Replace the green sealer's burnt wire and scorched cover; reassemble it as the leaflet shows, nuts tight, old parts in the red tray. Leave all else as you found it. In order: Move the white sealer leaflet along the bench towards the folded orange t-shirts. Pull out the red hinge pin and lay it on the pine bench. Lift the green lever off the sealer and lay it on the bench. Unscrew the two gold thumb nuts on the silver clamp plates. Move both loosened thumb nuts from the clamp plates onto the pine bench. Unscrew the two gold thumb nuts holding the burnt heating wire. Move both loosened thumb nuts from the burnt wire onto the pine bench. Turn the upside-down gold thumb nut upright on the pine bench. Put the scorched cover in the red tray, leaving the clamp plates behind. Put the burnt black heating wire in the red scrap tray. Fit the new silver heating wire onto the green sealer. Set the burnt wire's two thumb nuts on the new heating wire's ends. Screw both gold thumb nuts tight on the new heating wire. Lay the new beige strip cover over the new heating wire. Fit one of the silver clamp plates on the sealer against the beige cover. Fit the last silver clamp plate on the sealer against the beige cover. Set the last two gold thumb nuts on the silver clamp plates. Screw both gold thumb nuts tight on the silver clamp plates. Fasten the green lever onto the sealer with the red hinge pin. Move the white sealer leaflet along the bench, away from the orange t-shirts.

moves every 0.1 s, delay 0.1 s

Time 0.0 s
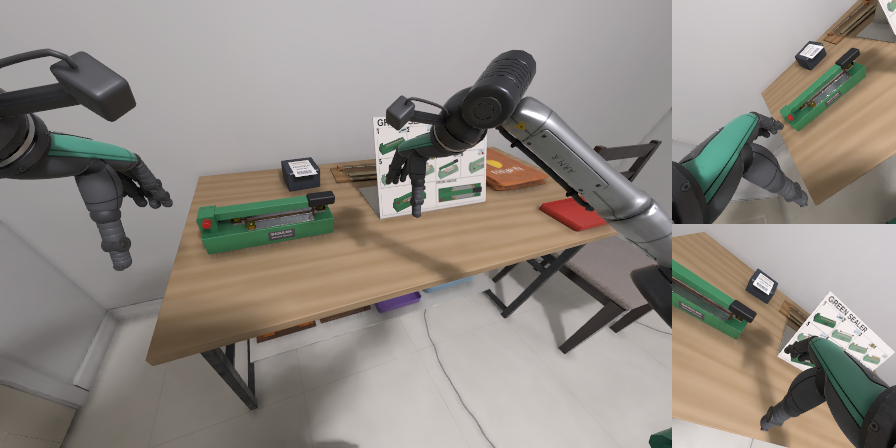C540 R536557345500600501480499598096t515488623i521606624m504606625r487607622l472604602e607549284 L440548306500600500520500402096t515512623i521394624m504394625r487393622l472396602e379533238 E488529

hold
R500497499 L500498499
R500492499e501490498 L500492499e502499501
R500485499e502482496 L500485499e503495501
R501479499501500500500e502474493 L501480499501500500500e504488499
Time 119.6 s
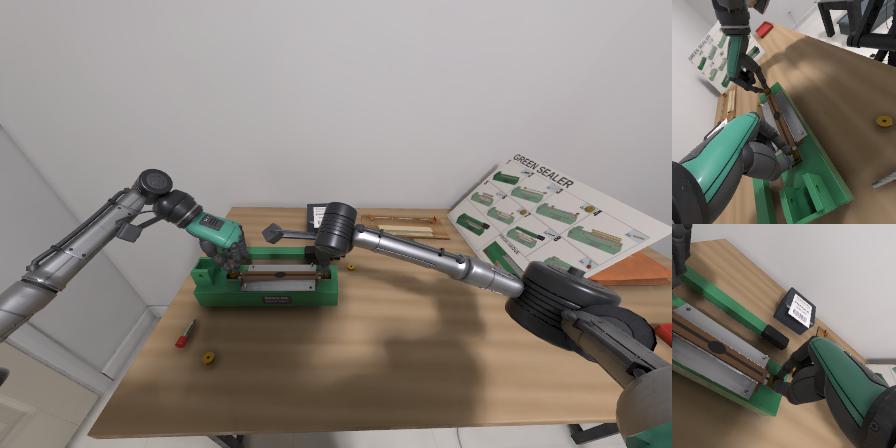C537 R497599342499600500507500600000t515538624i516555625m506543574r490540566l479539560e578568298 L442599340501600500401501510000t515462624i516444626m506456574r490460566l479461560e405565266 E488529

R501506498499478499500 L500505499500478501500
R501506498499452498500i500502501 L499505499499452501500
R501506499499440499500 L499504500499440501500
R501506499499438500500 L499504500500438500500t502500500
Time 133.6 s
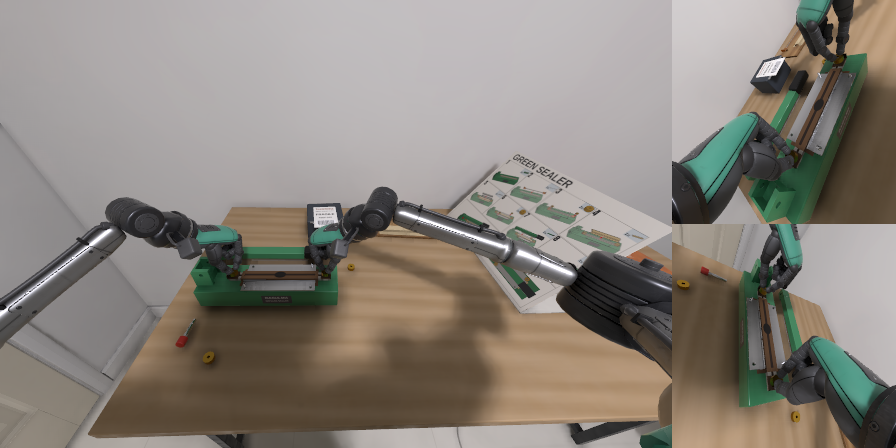C537 R497599342501600501411501545000t515538624i516556625m506543574r490540566l479539560e593559295 L442599341500600500453500412000t515462624i516444625m506456574r490460566l479461560e392572248 E488529

R502506500499443500500 L501505500499443500500e518512513
R501506500499439500500t500499501 L501505500499439500500e528515522
R500506500499437500500 L500505501500438500500e536514529
R501505500499441500500 L500504501500441500500e540510531
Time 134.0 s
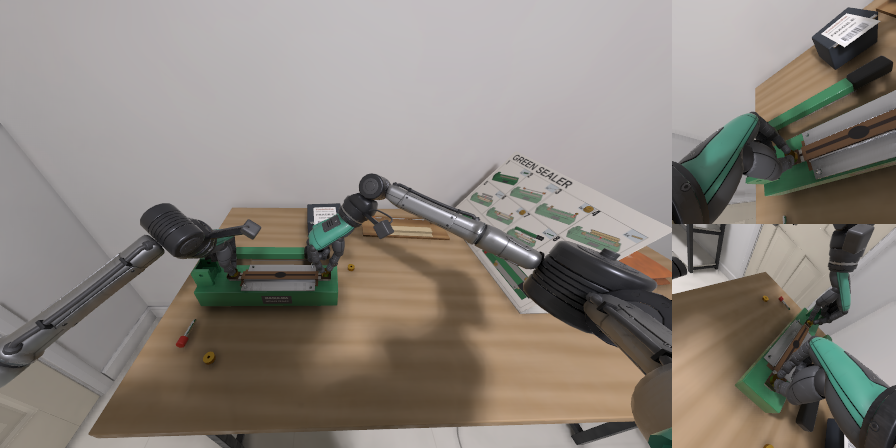C537 R497600342500600501405500468000t515538624i516556626m506543574r490540566l479539560e583559301 L442599341501600500530500405000t516461624i516444625m506456574r490460566l479461560e398576252 E488529

R501502500499461499500 L501501500500461501500t499501501
R501498500499488499500i500500499 L501497500499488501500i499499501
R501498500500521499500t500500499 L501497500500521501500
R501499500500546500500 L501498500500547500500t500501500
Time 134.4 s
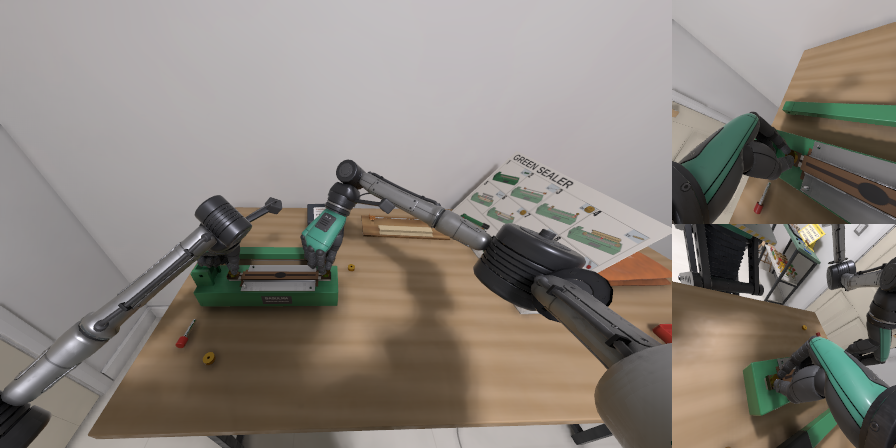C537 R497599342501600500436500423000t515538625i516556626m506543574r490540566l479539560e569556305 L442599340501600499575499434000t515462625i516444625m506456574r490460566l479461560e409579260 E488529

R501499499500559500500 L501499499500559500500i500501500
R500499500501561500500i500498499 L500499499501561499500t500500499
R500499500501558501500e540495482 L500498499501558498500
R500500500501554501500i500498500 L499499500501554498500
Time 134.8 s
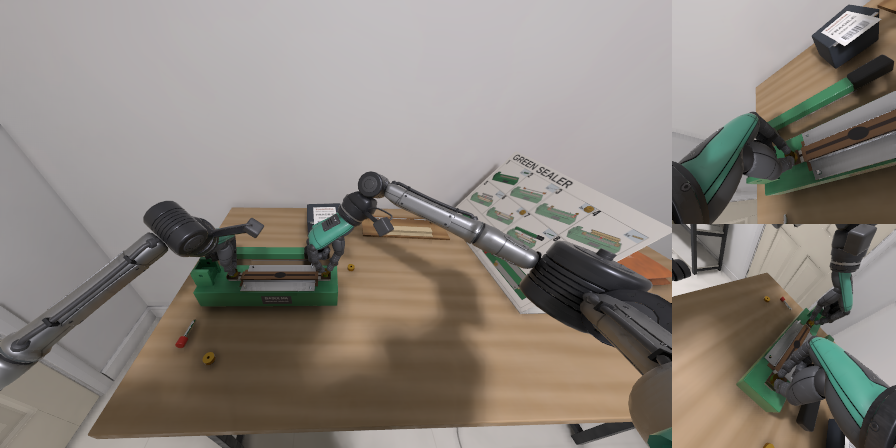C537 R497599342502600500401502488000t515538624i516557625m506543574r490540566l479539560e586559299 L442599341499600499509499400000t515463625i516444626m506456574r490460566l479461560e396575250 E488529

R499500499500553501500e513511487 L499499501501553499500
R499500499500554500500e498527490 L499498501501554499500i500501499
R499500499500557500500 L500499501500557498500
R499500500501560500500i500501500 L500500500500560498500
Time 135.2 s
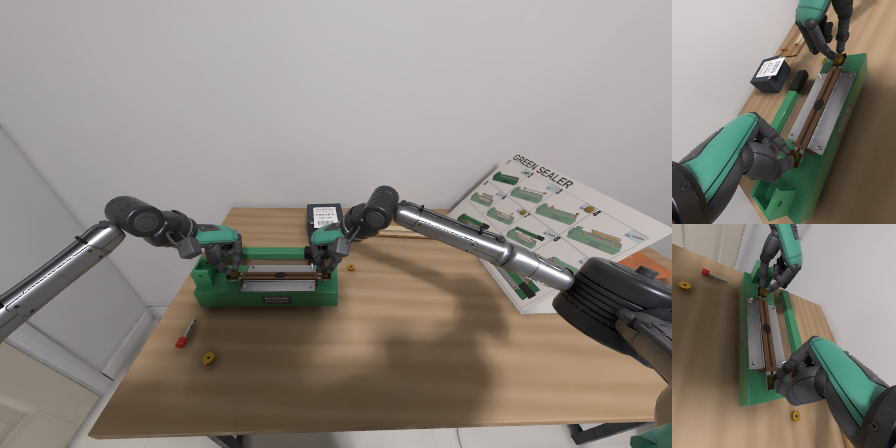C537 R497599342501600499427501568000t515538624i516555625m506543574r490540566l479539560e591565293 L442599340499600500429499430000t515463624i516445625m506456574r490460566l479461560e394570252 E488529

R499500501501562499500 L500499501500561499500
R499500501501563499500 L500500501500562499500
R500502500501551499500 L501501500500551499500
R500505499500528498500 L501504499500528500500
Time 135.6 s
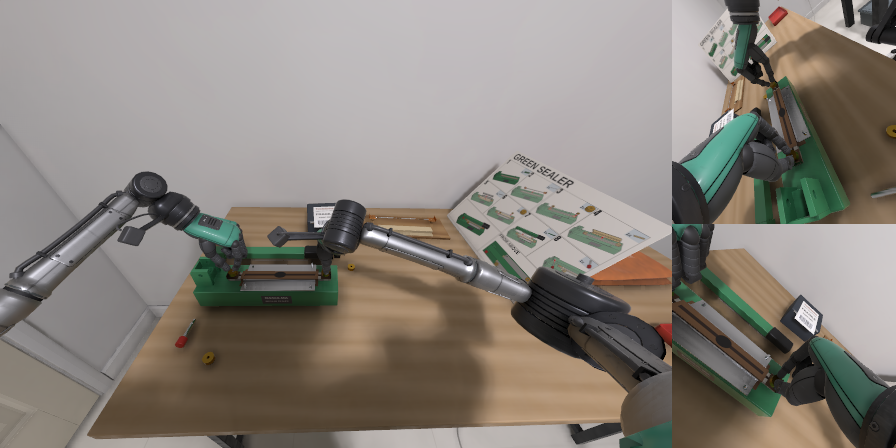C537 R497598342499600500496500600000t515538624i516556625m506543574r490540566l479539560e580570297 L442599340500600500400500499000t515463624i516445625m506456574r490460566l479461560e402566264 E488529

R500507498499498498500 L500506499499498501500
R500507499499467499500t500499501 L499507499499466501500i500498501
R501507499499446499500 L499506499499446501500
R501507499499438499500 L499506500499438501500e466515455
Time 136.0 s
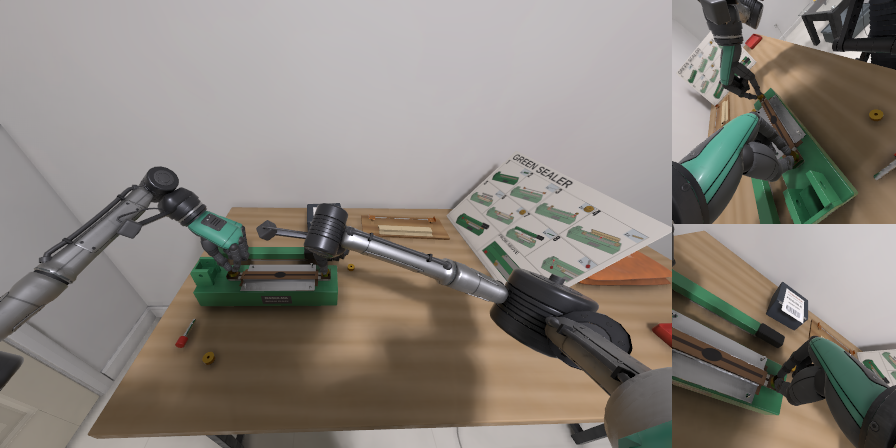C537 R497599342499600500500500600000t516540623i516556625m506543574r490540566l479539560e578571297 L442599341501600500400501503000t515463624i517447624m506456574r490460566l479461560e403566265 E488529

R502507500499438500500t498495502 L499506501500438500500i499496501e472509459
R502507501499440500500t498494502 L500506501500440500500i499494502e483510467
R502507501499442501500t498493502i500499500e511482501 L500506501500443500500i498493502e496516478
R502507502499444501500t497492502e499485508 L499506502500444500500e504517489
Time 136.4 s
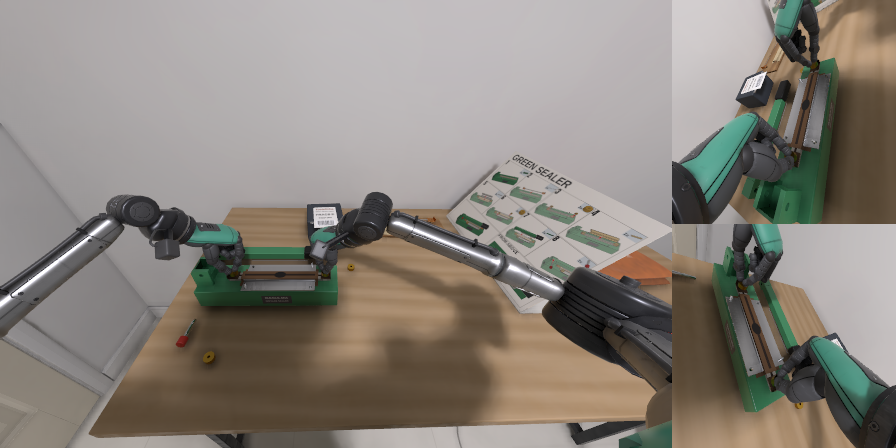C536 R497599342501600500424501565000t517542623i516557626m506543574r490540566l479539560e592565294 L442599341500600500433500426000t515463624i517448624m506456574r490460566l479461560e393571250 E488529

R502507503499446501500t497491502i500499500e486494511 L499506502500444500500i498491502
R502507503499443500500t496490502e472501515 L499506502500442501500i498491503
R501507503499439500500e460500519 L499506502500439501500i498490503e525511521
R501506503499437501500t495489503 L498506503500437500500e533510530
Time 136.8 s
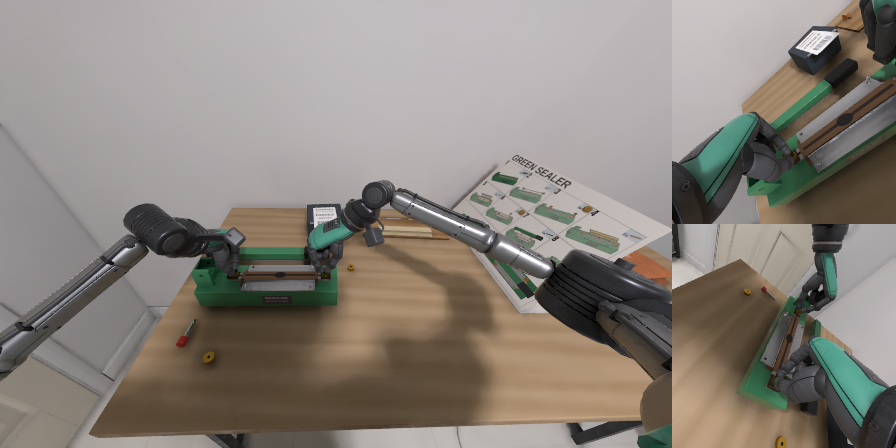C536 R497600342501600501402501480000t517542623i516556626m506543574r490540566l479539560e582561301 L442599341501600500516500401000t515463624i516447625m506456574r490460566l479461560e399578252 E488529

R500506503499440501500t495489503 L498506503499439500500i498490502e539508532
R500506503499459501500t495488503 L498506502499459501500
R500506502499482500500t495487503 L499506501499482502500i498489502
R500507501t495488502 Li498489503
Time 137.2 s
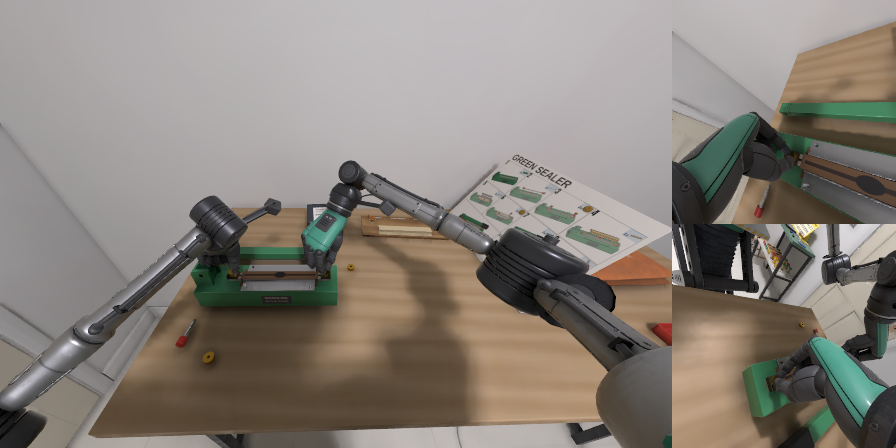C537 R497599342500600500437500423000t515540624i516556626m506543574r490540566l479539560e567558306 L442599341501600500575500434000t515463624i516447625m506456574r490460566l479461560e410580261 E488529

Rt496488502
Rt496488502 Li498489502
Rt497488502 Li498489502
hold
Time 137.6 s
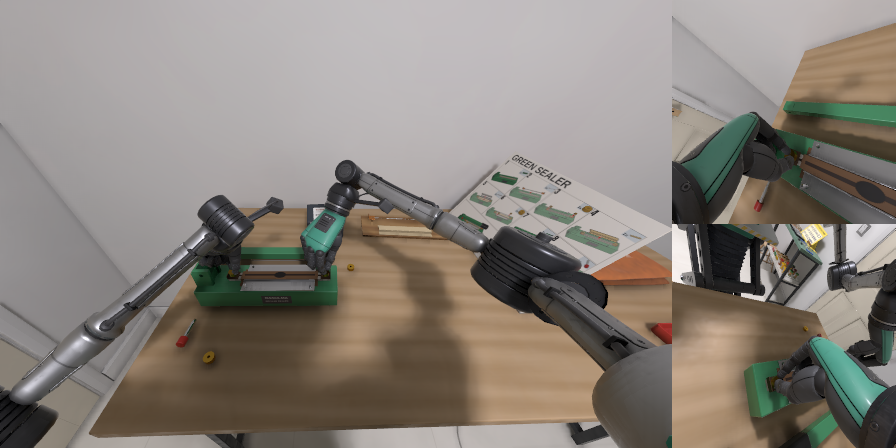C536 R497599342501600501437501422000t514539624i516556626m506543574r490540566l479539560e567558306 L442599341500600500576500435000t515463624i516445626m506456574r490460566l479461560e410580262 E488529

Rt498488502
Rt500495501i500501500
R500503502t502506499 L498504502
R500499503t503509498 L498500502
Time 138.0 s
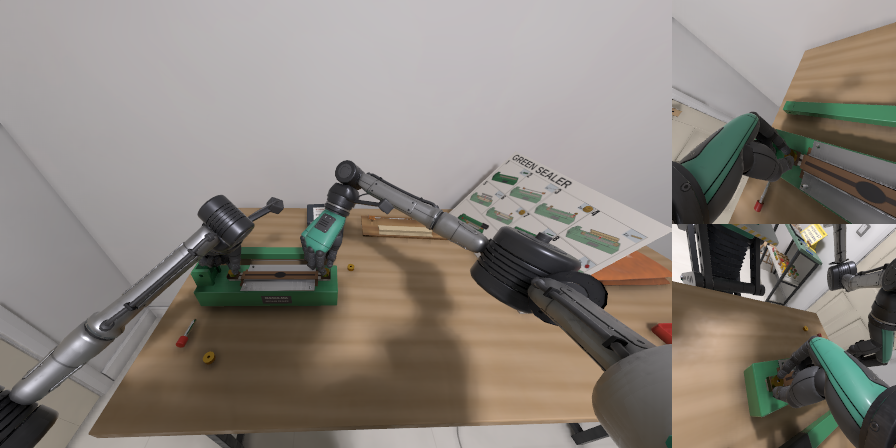C537 R497600342500600500437501422006t512528626i516555625m506543574r490540566l479539560e567558306 L442599341500600500576500435000t515463624i516445625m506456574r490460566l479461560e410580262 E488529

R500497503500513500500t503509498 L498499502500513499500
R499497501500536500500 L499498501500536499500i500501500
R501498499500554500500i500498500 L500498498500554499500i501508498
R501498498500561501500e553504479 L501498497501561499500t500499500i501508498e461487469
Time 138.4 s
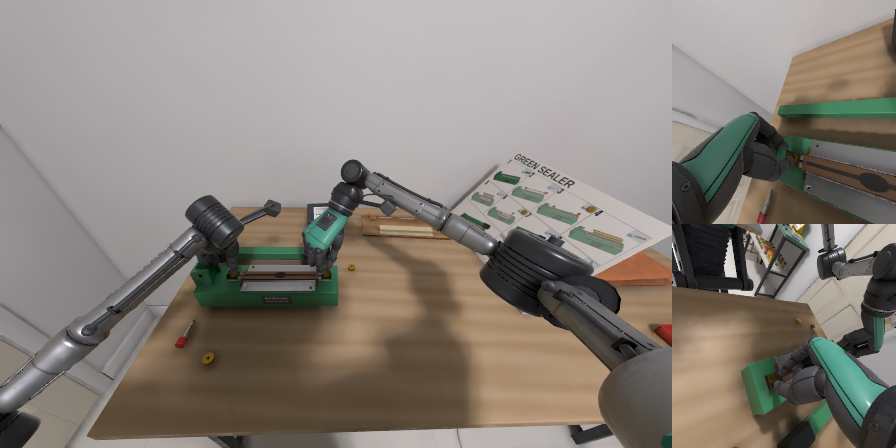C537 R497599342502600500421501438000t515537624i516557626m506543574r490540566l479539560e573559303 L442599340500600499559499420002t515463624i515435628m506456574r490460566l479461560e406579257 E488529

R500499499501561501500 L501498499501561499500
R499500499500557501500 L499498500501557499500i500502499
R498500499500555501500e518512484 L499499501501555498500i500501500
R499500499500556501500e503526486 L499499501501556498500i500501500
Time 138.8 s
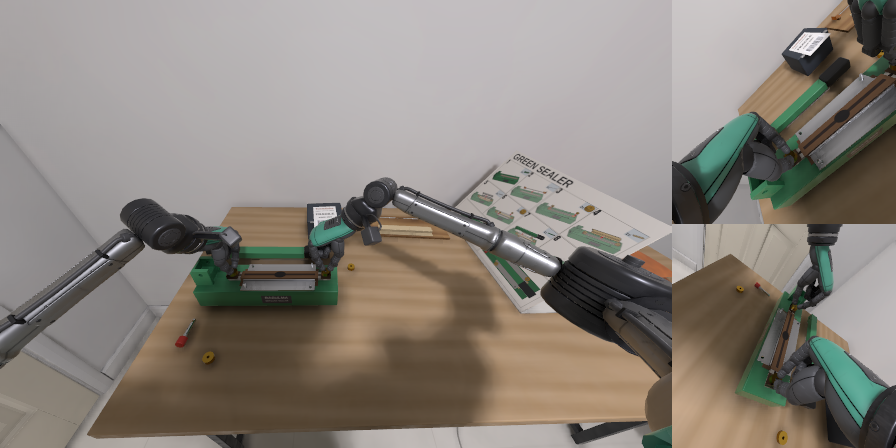C537 R497598342502600500402502519000t515538624i516556626m506543574r490540566l479539560e591559296 L442598340499600498479498402000t515462624i516443625m506456574r490460566l479461560e393573248 E488529

R499500499501558500500 L499499501501558498500
R500500500501560499500 L500499501500560498500
R499500501501562499500 L500499501500562499500
R499500501501563499500 L500500501500562499500
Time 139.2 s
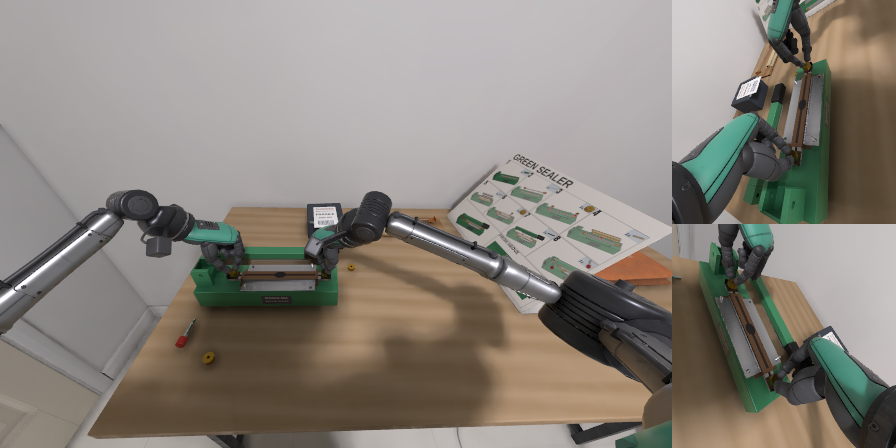C537 R497598342500600499457501590000t515538624i516556626m506543574r490540566l479539560e586569294 L442598340500600499409499460000t515462624i516444626m506456574r490460566l479461560e398568258 E488529

R499501500501557499500 L500500500500557499500
R500504499500535499500 L501503499500535499500
R500507498500508499500 L501506499500508500500
R501506498499475499500 L500505499500475501500
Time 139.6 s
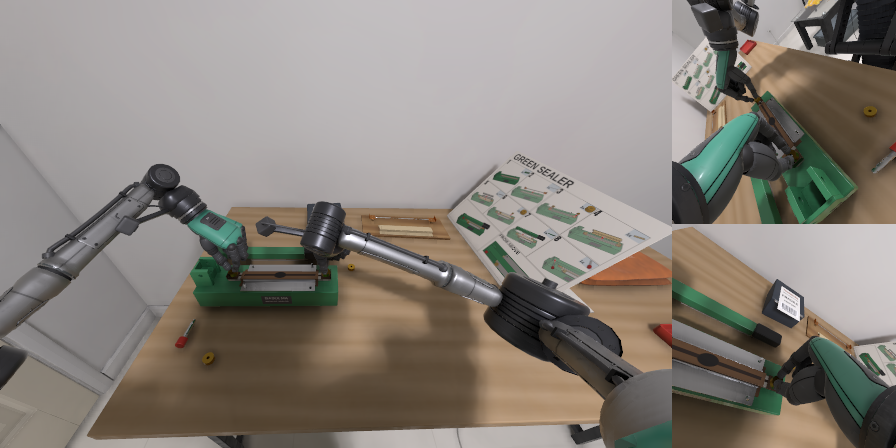C537 R497599342499600500518500598000t515538624i516556626m506543574r490540566l479539560e574573296 L442599340501600500402501521000t515462624i516444626m506456574r490460566l479461560e407564268 E488529

R501506499499451499500 L500505500499451501500
R501506500499440499500t499498501 L499505500499439501500
R501506500499438499500t498498501 L499505500499437500500
R501506500499439500500t497497501i500500499 L499505500500440500500
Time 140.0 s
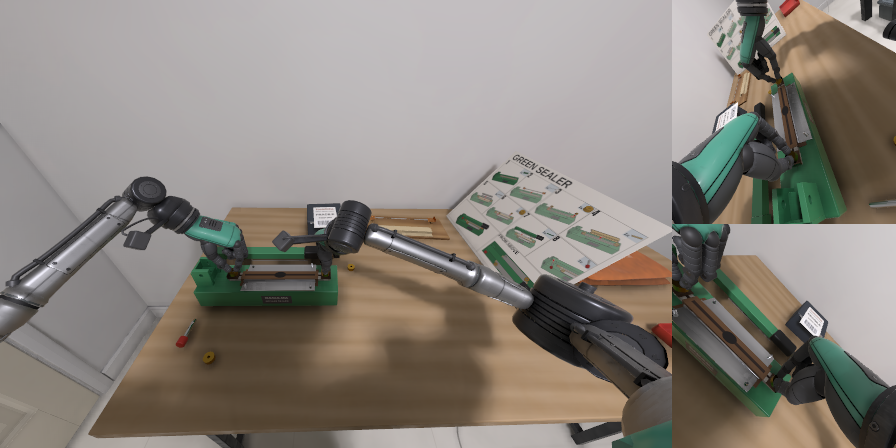C537 R497599342500600500464500593000t517540624i516556626m506543574r490540566l479539560e585570294 L442599341500600500406500467000t515462624i516444625m506456574r490460566l479461560e398569258 E488529

R502506501499442501500 L500505500500442500500
R502506501499443501500t497496501 L500505500500443500500
R502506502500443501500 L500505500500443500500
R501506502499441501500i500499500 L501505500500441500500
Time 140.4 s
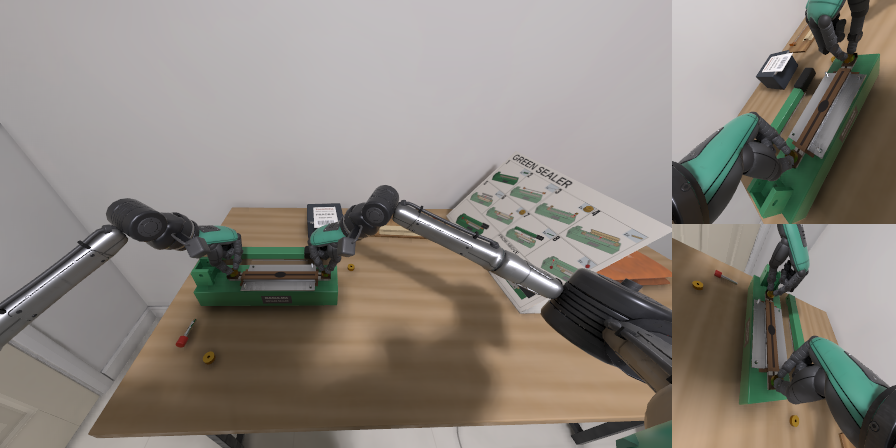C537 R497599342501600500403501526000t516540624i516557625m506543574r490540566l479539560e589566295 L442599341500600500471500404000t515462624i516444626m506456574r490460566l479461560e393574248 E488529

R501506502499439501500t496495502 L501505500500439500500t500501501
R500506502499437501500t496494502 L500505501500438500500e533513528
R500506502499437501500e448484522 L500505501499438500500e540509533
R500503502499454500500i500499500e460484516 L500502501499454500500
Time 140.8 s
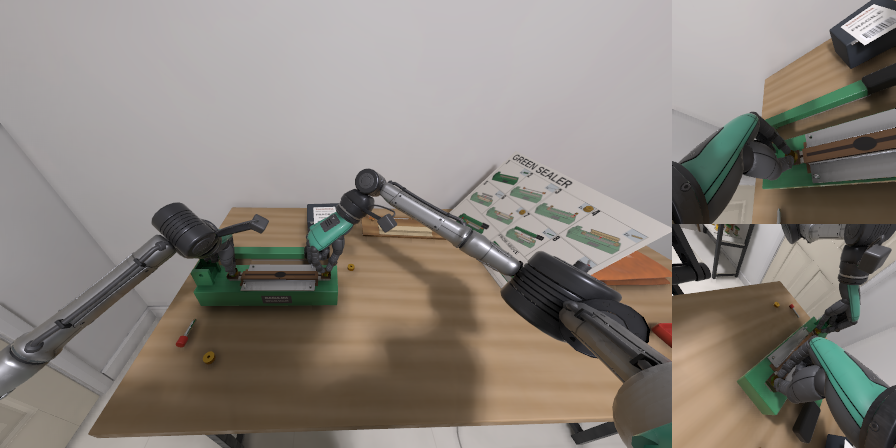C537 R497599342501600501412501453000t516540624i516556625m506543574r490540566l479539560e577564301 L442599341501600500544500410000t515462625i516444626m506456574r490460566l479461560e401578255 E488529

R500499502t496494501i500499500 L501498501
R499497501499512500500t498496500 L501497500500512501500
R499497500500540500500 L501497500501540500500t501501500
R501498499500557500500t502502499 L500498498500557500500t500500499
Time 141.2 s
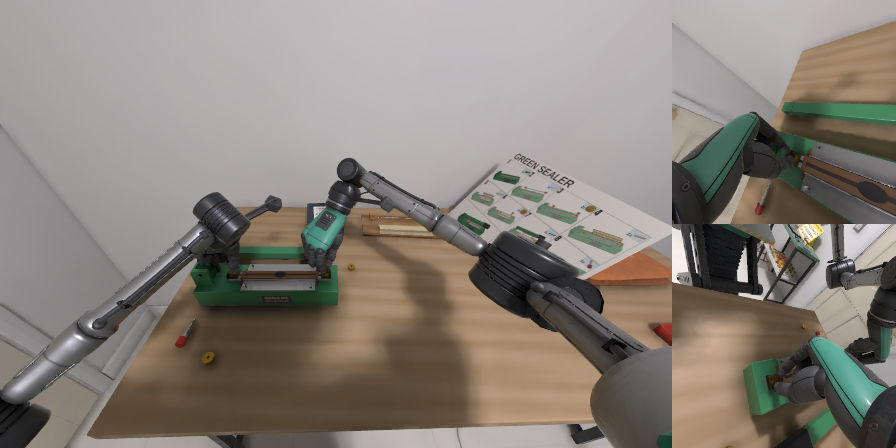C537 R497599341501600500431501428001t512534625i516557626m506543574r490540566l479539560e569560304 L442599340501600499570499428000t515462625i516444626m506456574r490460566l479461560e408578259 E488529

R501499498500562500500t503503499e551505477 L500498498501562500500e463486469
R500499499500560501500t502503499i500498499 L500499499501560499500
R500500500501556501500t501502500 L500499500501556498500
R500500500501554501500i500497499 L500499501501554498500
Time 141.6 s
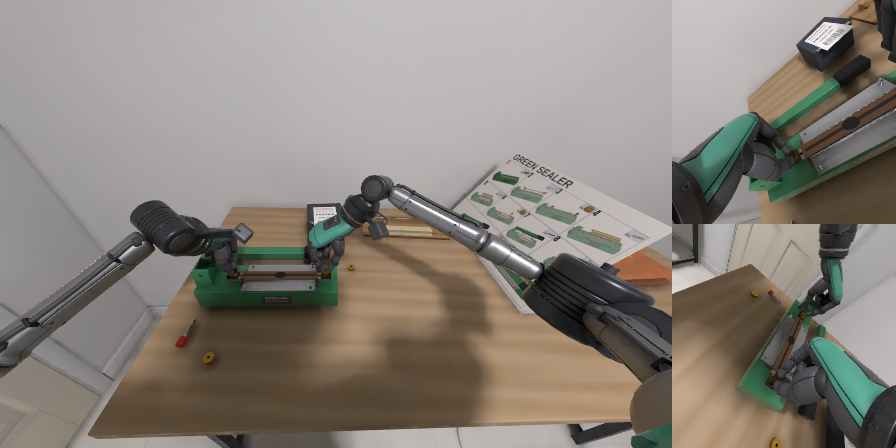C537 R497599342502600500400502503000t514537624i516557626m506543574r490540566l479539560e588563296 L442599340499600499494499400000t515462624i516444626m506456574r490460566l479461560e394574249 E488529

R499500499500554501500i500500501 L499499501501554498500
R499500499500554500500i500501501 L499499501500554499500
R499500499501557499500 L499499501500557499500
R499500500501561499500 L500499501500560499500
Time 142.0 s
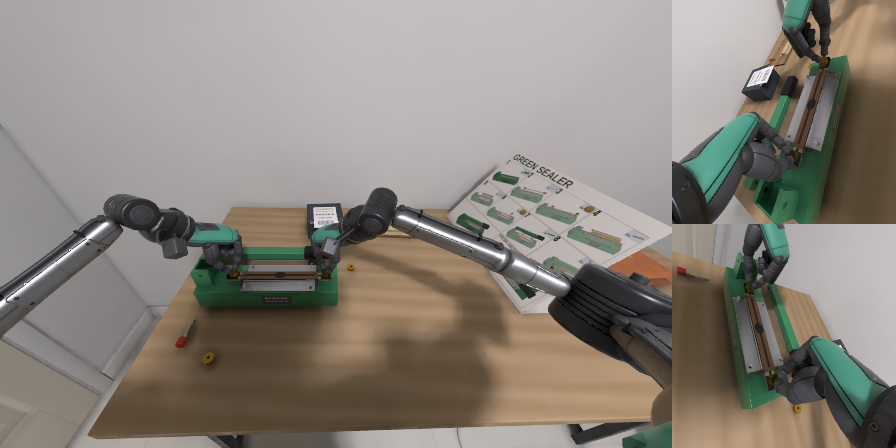C537 R497599342500600499431501572000t515538625i516555626m506543574r490540566l479539560e592564293 L442599340499600499426499433000t515462624i516444626m506456574r490460566l479461560e393570251 E488529

R499500500501562499500 L500499501500562499500
R499500500501557499500 L501500500500557499500
R499503500501535499500 L501503500500535499500
R500506499500508499500e493501502 L500506499500508500500
